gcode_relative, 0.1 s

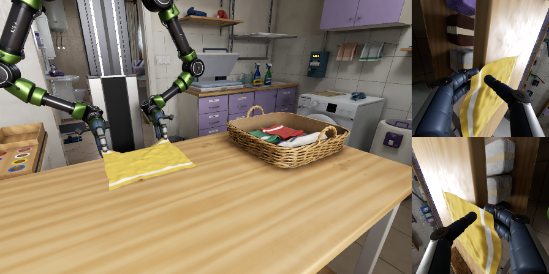R 302 -131 897, 74 3 -67, -68 0 -74, 12, tips 0 -15 146, 12 14 146, -12 14 147. L 302 126 898, 74 -3 -67, 67 0 74, 10, tips 0 15 146, 12 -11 147, -12 -13 147. Base. Camera 1187 -195 1263, -79 49 -36, 53 85 0

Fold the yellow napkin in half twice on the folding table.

T1 G91 G1 X-0.8 Y-0.1 Z-1.3 A-0.1 B0.4 C0.0 S3.4
T1 M100 (thumb) 0.0 1.5 0.0
T1 M100 (index) 0.0 -1.4 0.0
T1 M100 (middle) 0.0 -1.4 0.0
T2 G91 G1 X-0.5 Y0.3 Z-0.9 A0.1 B0.6 C0.0 S0.2
T2 M100 (thumb) 0.0 -1.5 0.0
T2 M100 (index) 0.0 1.7 0.0
T2 M100 (middle) 0.0 1.7 0.0
